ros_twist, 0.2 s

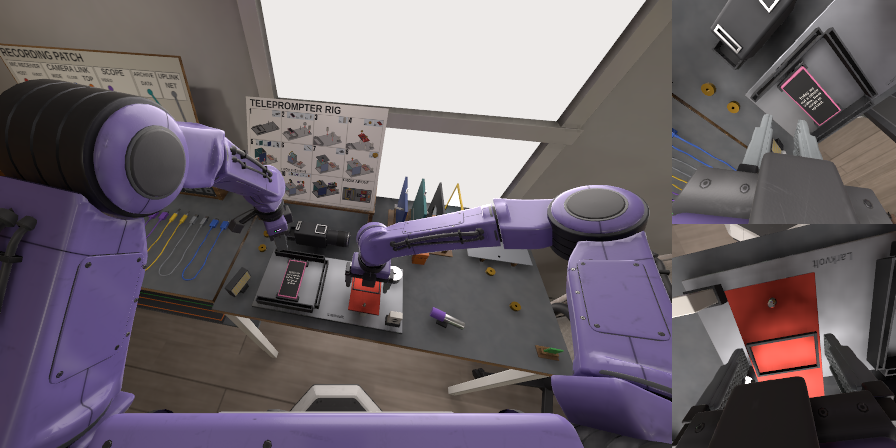R 429 -88 873, 0 0 -100, 19 98 0, 94. L 519 158 957, -1 1 -100, -91 -43 0, 29. Base. Head 0 52. Camera 126 0 1530, 62 0 -78, 0 -100 0

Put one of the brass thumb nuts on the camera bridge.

right_twist: {linear: {x: 0.005, y: -0.015, z: 0.110}, angular: {x: 0.00, y: 0.00, z: 0.00}}
right_gripper: {position: 0.094}
left_twist: {linear: {x: 0.000, y: 0.000, z: 0.000}, angular: {x: 0.00, y: 0.00, z: 0.00}}
left_gripper: {position: 0.029}
cmd_vel: {linear: {x: 0.000, y: 0.000}, angular: {z: 0.00}}
head: {pan: 0.00, tilt: 0.00}
